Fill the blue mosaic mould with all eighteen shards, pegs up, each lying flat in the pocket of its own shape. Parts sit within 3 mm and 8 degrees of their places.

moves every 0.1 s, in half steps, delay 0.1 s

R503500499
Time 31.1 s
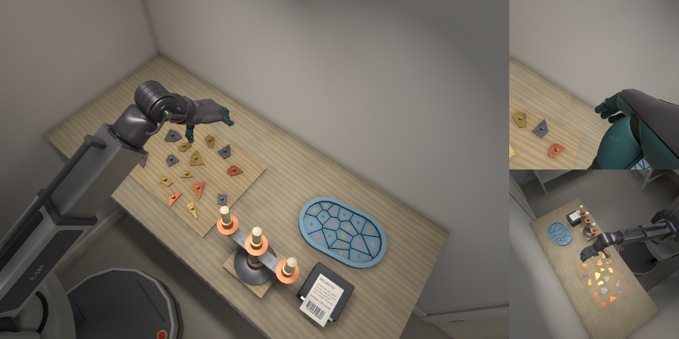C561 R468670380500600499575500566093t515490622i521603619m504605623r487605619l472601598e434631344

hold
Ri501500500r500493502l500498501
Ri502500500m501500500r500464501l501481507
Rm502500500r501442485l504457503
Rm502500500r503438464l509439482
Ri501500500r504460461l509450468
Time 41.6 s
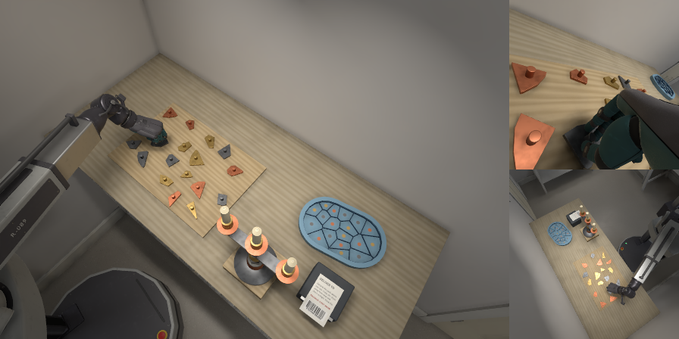C561 R410736418499600500600501503008t516536622i524563623m507557623r492530572l482531565e376681390

R507430509500492500500t500503499
R511420517500482500500
R515428529500472500500
R517438536500466500500
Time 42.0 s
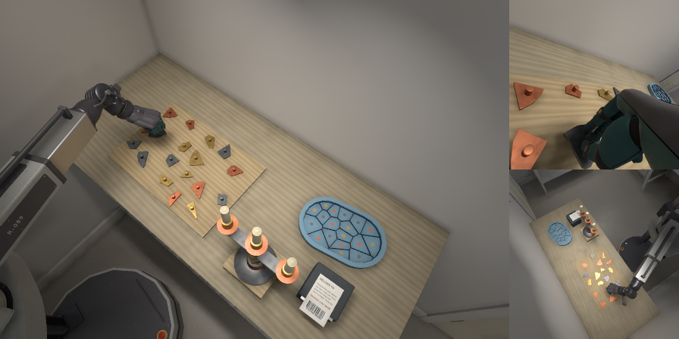C561 R411725420500600500600500508008t516536622i524563623m507557623r492530572l482531565e377670390

R515442535500466500500
R512440532500464500500
R511440529500464500500
R510444527502466501500
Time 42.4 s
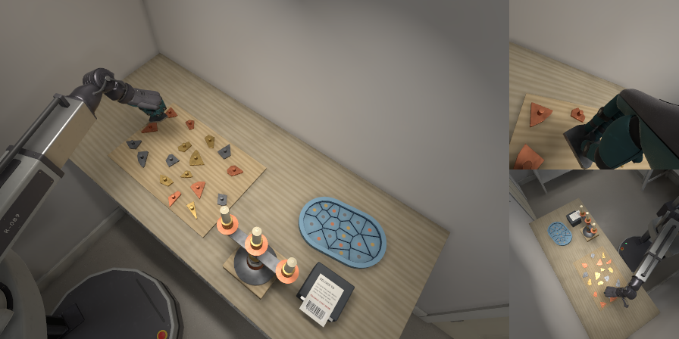C561 R414709428500600499593500536008t516536622i524563623m507557623r492530572l482531565e382659391

R507444524502466501500
R503444522502464501500
R502444520500464500500
R501444515500464500500
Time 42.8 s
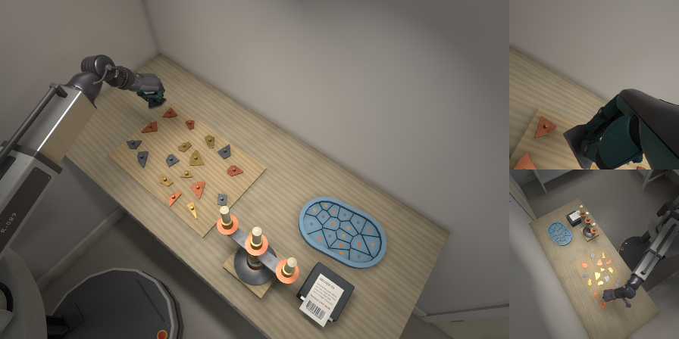C561 R414697434500600499580500560008t516536622i524563623m507557623r492530572l482531565e387648391

R498444512502464501500
R497444509502466501500
R495444507502466501500
R495446502500464500500
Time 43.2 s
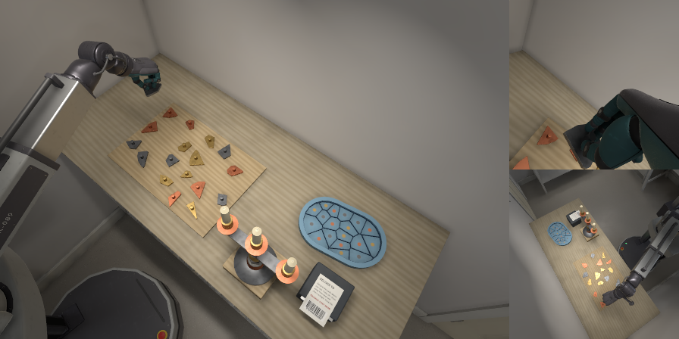C561 R413684437501600500561500579008t516536622i524563623m507557623r492530572l482531565e391637390

R492444499500464500500
R491446497499466502500
R491448495499468502500
R494458494502474501500
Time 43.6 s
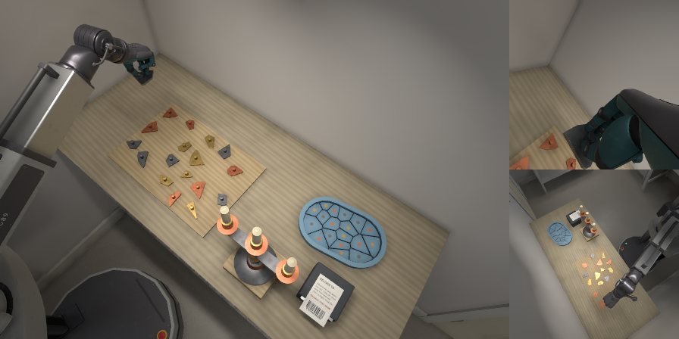C561 R411672438501600499537500593008t516536622i524563623m507557623r492530572l482531565e395627388

R496472494502482501500
R498484495499490502500
hold
R503498499
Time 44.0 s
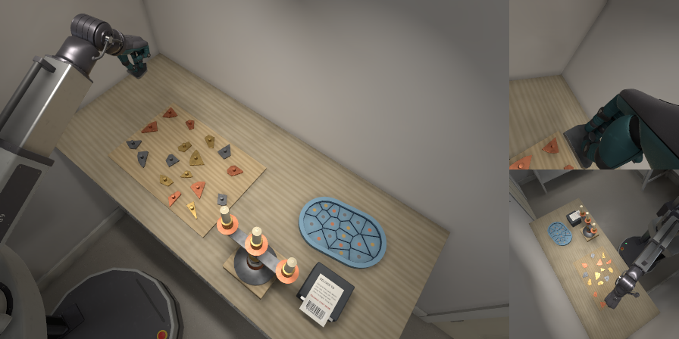C561 R410665437501600500523500597008t516536622i524563623m507557623r492530572l482531565e397621387

hold
Rt498503499
B500499500
B502495500
B504489500
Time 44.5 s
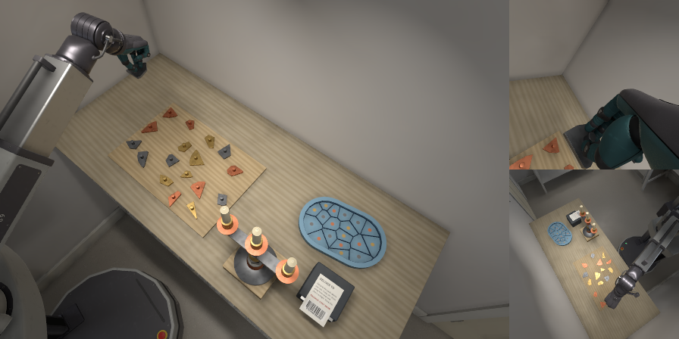C561 R410665437500600500523500597008t515536622i524563623m507557623r492530572l482531565e398621386

R507500498 B505482500
B507477500
B509472500
B510466500
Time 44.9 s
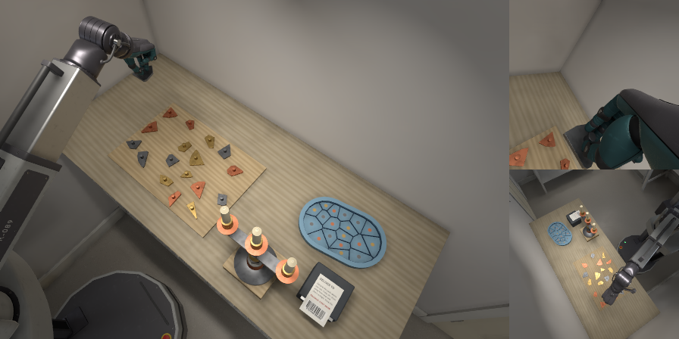C561 R416665432500600500523500597008t515536622i524563623m507557623r492530572l482531565e404621382

B511461500
B513456500
B515452499
B516447499
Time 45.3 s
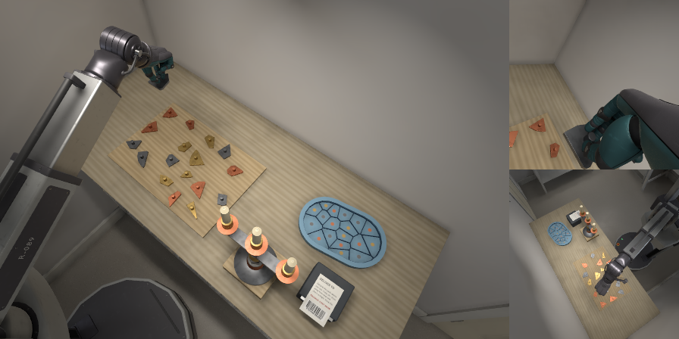C561 R431665423500600500523500597008t515536622i524563623m507557623r492530572l482531565e419621373

Rt501503499 B517444500
B518440500
Rt501504499i500499500m499496499 B519438500
B520435500
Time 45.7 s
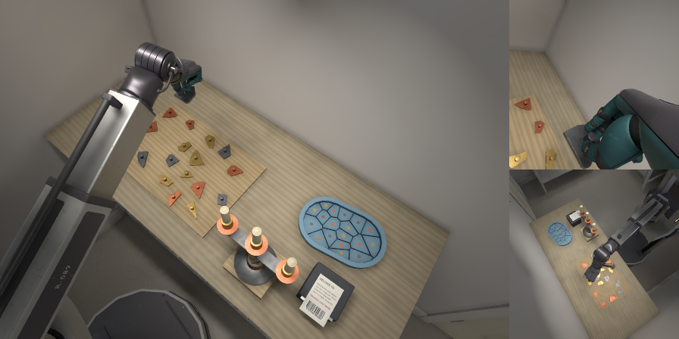C561 R453665409500600500523500597008t516537622i524563623m507557623r492530572l482531565e441621359

B520434499
B520432500
B520432500
Rt499504499i500499500 B521430500
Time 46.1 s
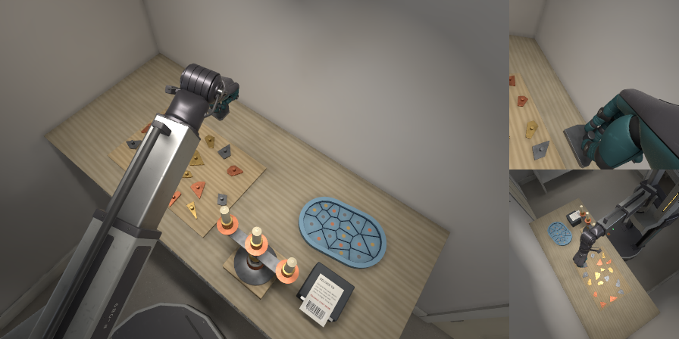C561 R476665395500600500523500597006t516538622i524562623m506555623r492530572l482531565e467621343

B521431500
B521432499
B520433499
B520435500
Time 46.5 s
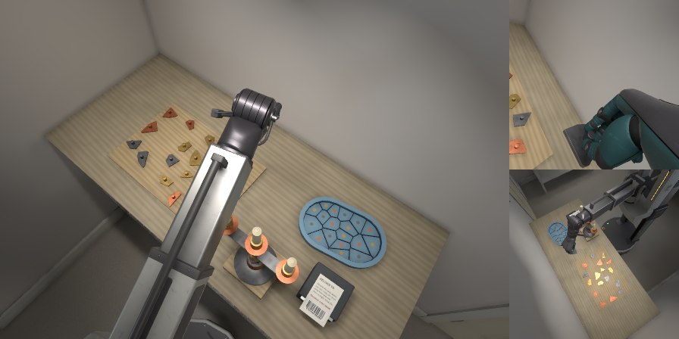C561 R507665376500600500523500597005t516538622i524562623m506555623r492530572l482531565e494621326

B519438500
B518441500
B517443500
B516447499
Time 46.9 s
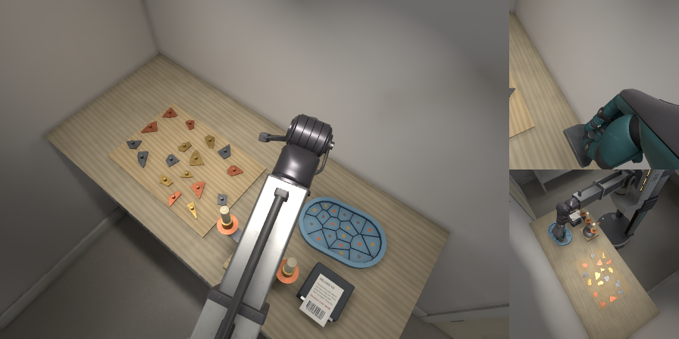C561 R529665362500600500523500597005t516538622i524562623m506555623r492530572l482531565e519621310

B515451499
B513455500
B512460500
B511465500
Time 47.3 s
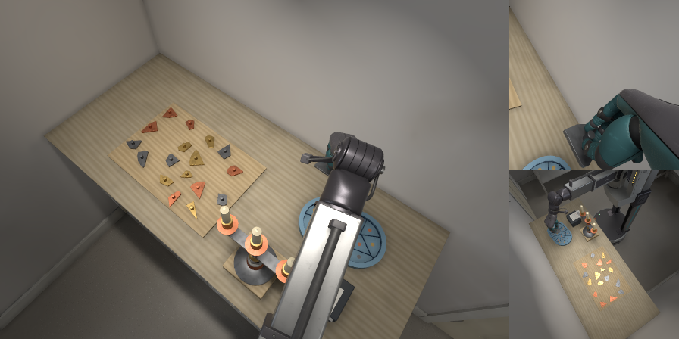C561 R551665348500600500523500597005t516538622i524562623m506555623r492530572l482531565e539621298

B509470500
B507476500
B506482500
B504488500
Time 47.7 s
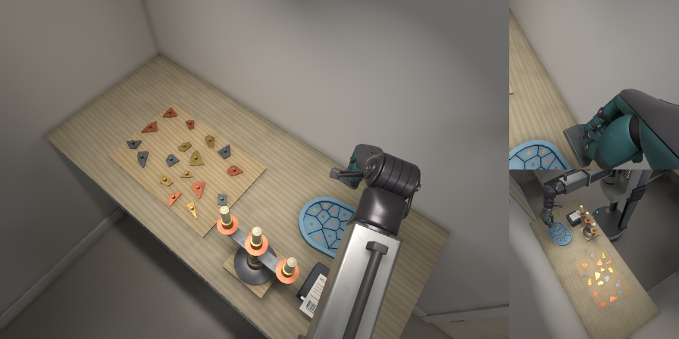C561 R563665340500600500523500597005t516538622i524562623m506555623r492530572l482531565e551621290

B502493500
hold
hold
hold
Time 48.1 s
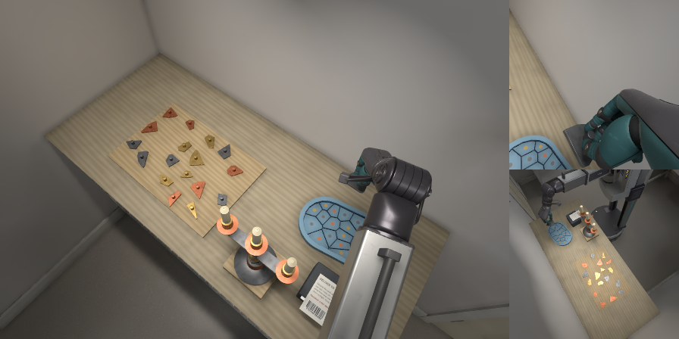C561 R566665338500600500523500597005t516538622i524562623m506555623r492530572l482531565e554621288

R499508502500496500500t500504498i499498499m500497499
R499518504500490500500
R493534508500480500500
R487548512502472501500
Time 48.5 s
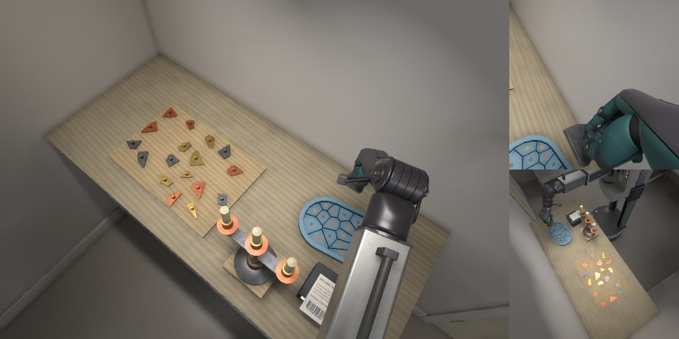C561 R566667339500600500520500598005t516538622i523562622m506555623r492530572l482531565e554623289

R485558514502468501500
R484560509500466500500
R483560507499464502500
R484560503499466502500
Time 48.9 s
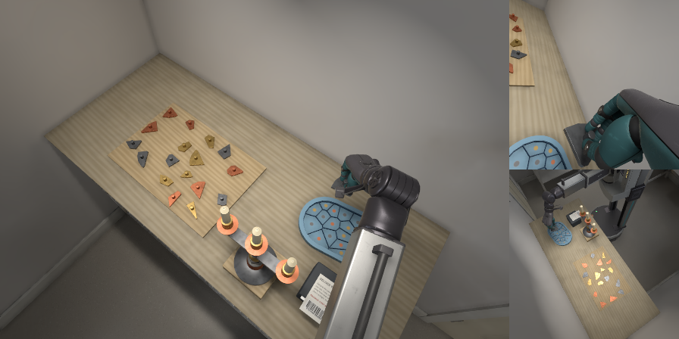C561 R562680342501600500496500600005t516538622i523562622m506554623r492530572l482531565e556633291

R483560500500466500500
R482560496500466500500
R482562491500466500500
R482562490499464502500
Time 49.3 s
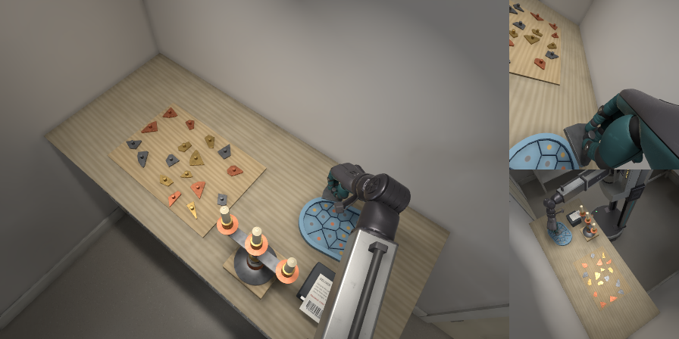C561 R557693342501600500469501595005t516538622i523562622m506554623r492530572l482531565e559645294

R483564488499464502500
R486562485500466500500
R486560480500466500500
R486562478499466502500
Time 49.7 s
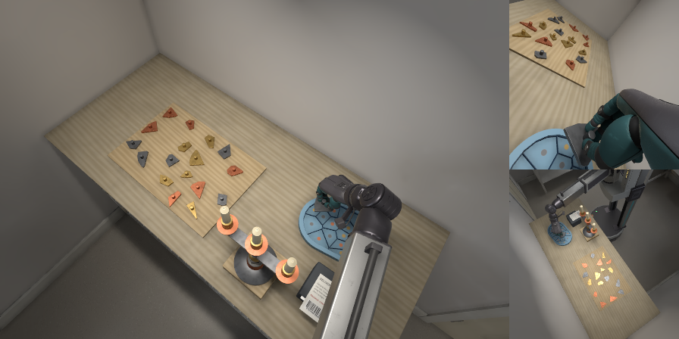C561 R553707339501600500445501583005t516538622i523562622m506554623r492530572l482531565e561657295

R488568479499470502500
R491570482500476500500
R496556488500486500500
R499536496499494502500
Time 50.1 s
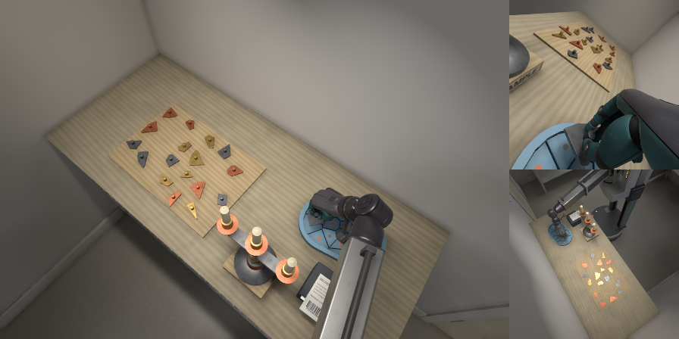C561 R550721335500600500429500570005t516538622i523562622m506554623r492530572l482531565e562670296

R503516499
R503506499
hold
R503500499
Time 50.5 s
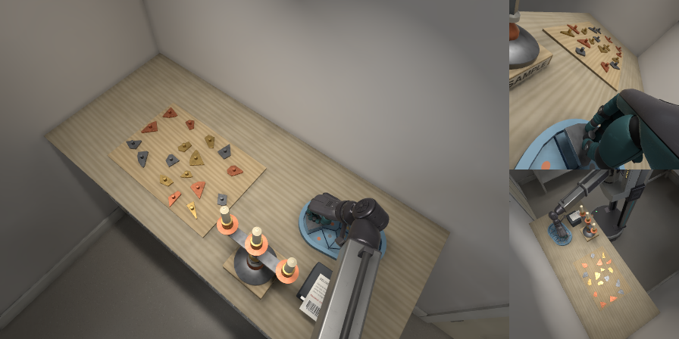C561 R550728334500600500425500567005t516538622i523562622m506554623r492530572l482531565e563675296

hold
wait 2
R500504500502496501500
R500508500502490501500
R502510501501490503500
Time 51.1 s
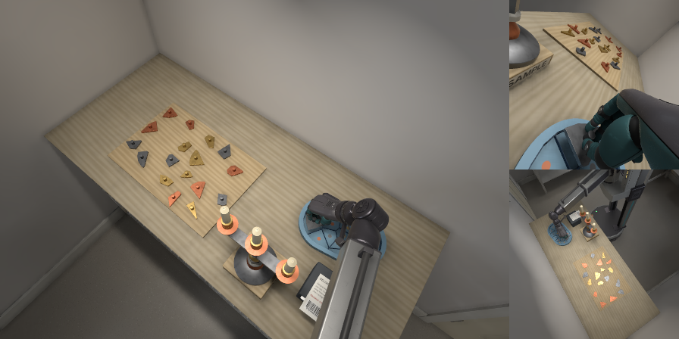C561 R550728334500600500425500566005t516538622i523562622m506554623r492530572l482531565e563675296

R502510501501494503500
R503510499
R503510499
R503510499
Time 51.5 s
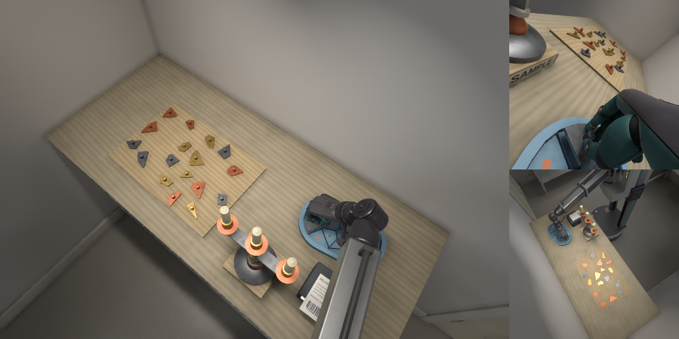C561 R550731334499600501421498562005t516538622i523562622m506554623r492530572l482531565e564678297

R501510498
R501510498
R502510501
R502510501
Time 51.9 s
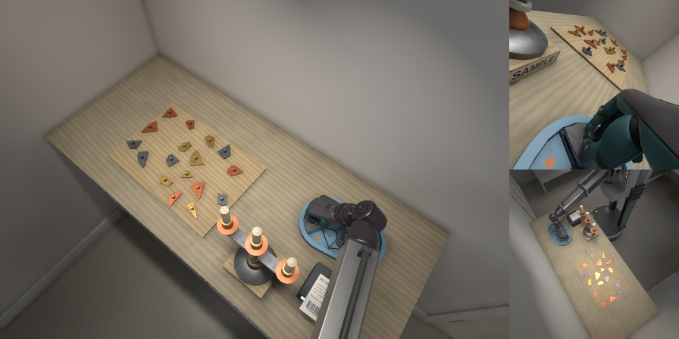C561 R550733334498600501422498562005t516538622i523562622m506554623r492530572l482531565e564680297

R503510499i500499500m500497499
R503508499
hold
hold
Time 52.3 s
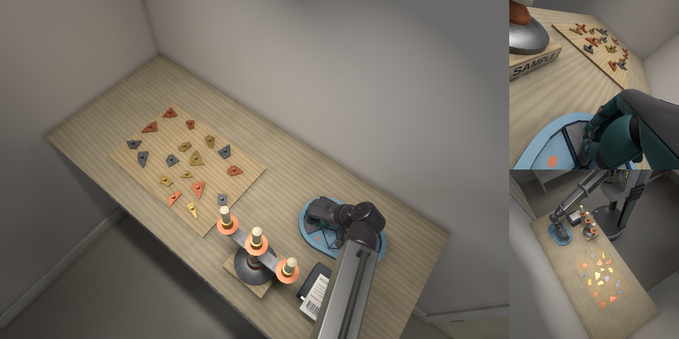C561 R550736334498600501422498562004t516538622i523562622m506554623r492530572l482531565e564682297

Rt500503499i500499500m500499499
Rt500501500m500499500r500500499
Rt500499500i500501500m500501500r500500501
Rr499500500
Rt500499500i500502500m500501500r500500499
Rt500499500m500502500r500500499
Rt500496500i500503500m500504500
Rt499492500i500505500m500509500r500500502l500500502
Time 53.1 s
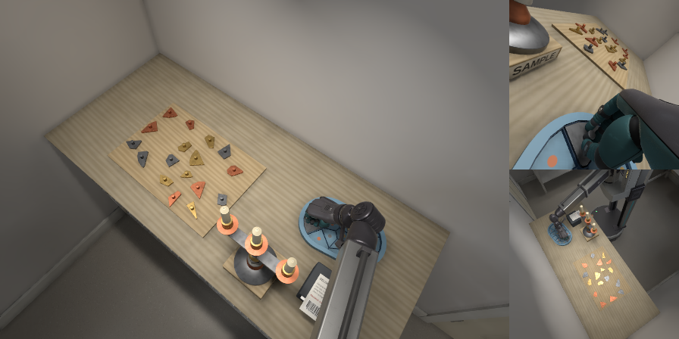C561 R550736334499600501422498562007t517537622i523564623m506555623r492530572l482531565e564682297

Rt499491500m500512500r500501503l500501502
Rt498492500m500508500l500501502
R503496499t499494500i500500501m500503500r499501503l500501502
R502484501498500499500t499496501i500499500r499501503l500501504
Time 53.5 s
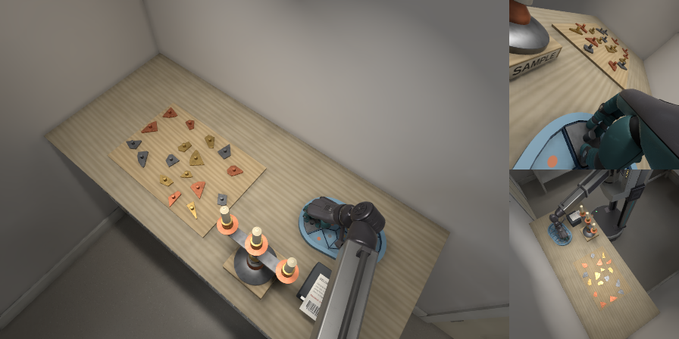C561 R550736334499600501422498562022t516530621i523568623m506566623r492530575l482531567e564682297

R502466501499500497500t500500501i500498500
R501436504499502497500t500503500i500497499
R502410507498506499500t500504500i500498500
R502398511500510500500
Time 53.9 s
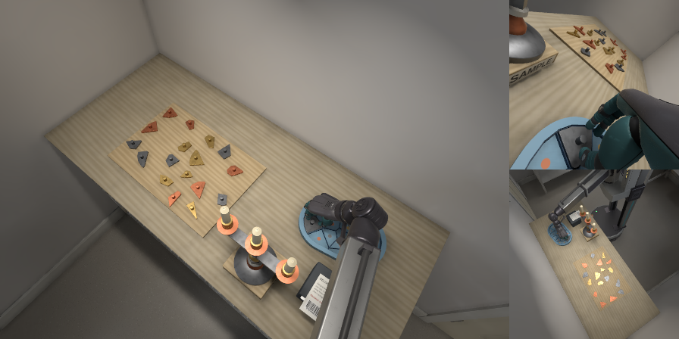C561 R550728335500600500422500562024t515527622i523567623m506566623r491532578l481532570e563674298

R502392511500510500500
R501390509500508500500
R500390506499508502500
R497392501499508502500
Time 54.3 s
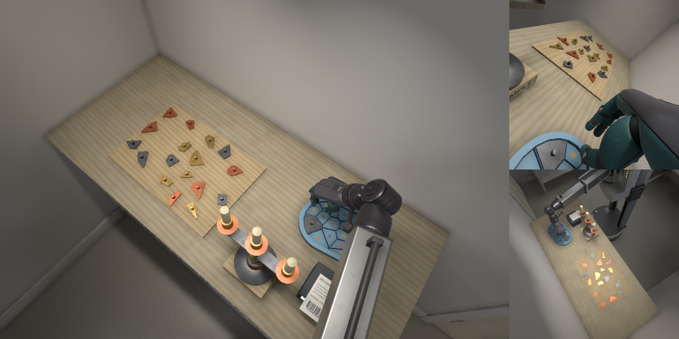C561 R550704337501600500426501568020t515530622i523565623m506566623r491532578l481532570e562654299

R492392497500508500500
R485392499500508500500
R476396507501510503500
R461408520501514503500
